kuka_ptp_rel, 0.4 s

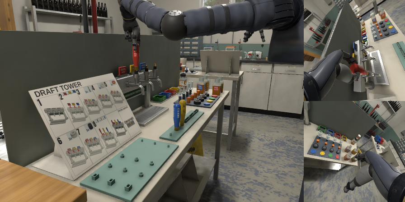R joints 111 94 -89 129 -99 78 -144, 420 -379 1226, 0 0 -100, 100 0 0, 96, tips 15 -12 123, 21 106 124, 4 106 125, -13 107 122, -28 104 102. L joints 72 55 -46 70 92 -83 -36, 616 387 1196, 0 -1 -100, -70 72 -1, 25, tips 15 -27 124, 24 -67 125, 6 -67 125, -10 -41 57, -22 -41 52. Torso joints 823. Base. Camera -282 1060 1233, 73 -63 -26, -65 -76 0

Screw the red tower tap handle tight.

R: PTP_REL {A1 0.15, A2 -0.08, A3 0.17, A4 0.08, A5 0.13, A6 0.27, A7 0.10}
L: PTP_REL {A1 2.29, A2 -1.36, A3 -1.91, A4 -4.22, A5 2.81, A6 -2.56, A7 -7.28}
L: GRIP(26.8)
L: SET_thumb({thumb_x 0.0, thumb_y 17.7, thumb_z 4.9})
L: SET_index({index_x 1.0, index_y -10.1, index_z 2.0})
L: SET_middle({middle_x 0.2, middle_y -11.5, middle_z 3.4})
L: SET_ring({ring_x 1.3, ring_y 1.3, ring_z 1.2})
SET_torso({t1 -1.0})
